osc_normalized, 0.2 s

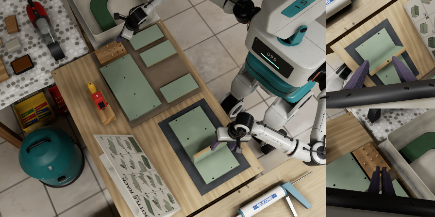R 477 -662 115, 29 -41 -86, -82 -57 0, 6. L 515 111 179, 19 -8 -98, 77 -61 20, 72. Base. Camera 937 314 1628, -22 -32 -92, -75 66 -5

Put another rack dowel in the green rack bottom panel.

[0.031, 0.356, -0.011, -0.001, -0.003, 0.091, 1.00, -0.097, 0.201, 0.136, -0.052, -0.256, -0.558, 0.24, 0.000, 0.000, 0.000]
